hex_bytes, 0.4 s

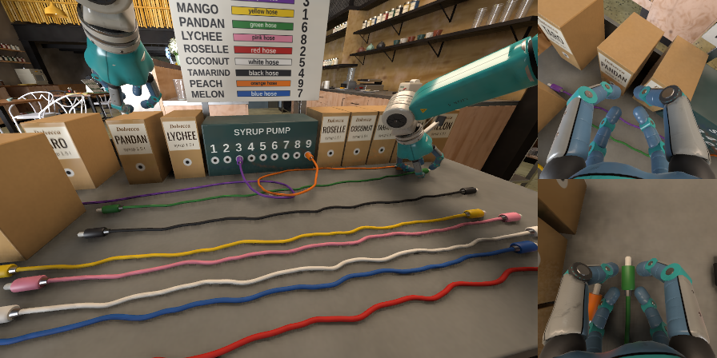R 449 232 519, 62 77 16, -36 46 -81, 31, tips 0 -23 123, 23 0 123, 0 22 123, -22 0 123. L -263 33 400, -41 66 62, 13 -64 76, 25, tips 0 19 123, 19 0 123, 0 -19 123, -20 0 124. Base. Head -20 27. Camera 252, 0 46 89, 100 0 0

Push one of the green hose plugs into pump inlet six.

81A7EE824800800800B9D80080080080080080080081480A7E9800804800800800800800800CD1800800800800800800800800800800800800800800800800800
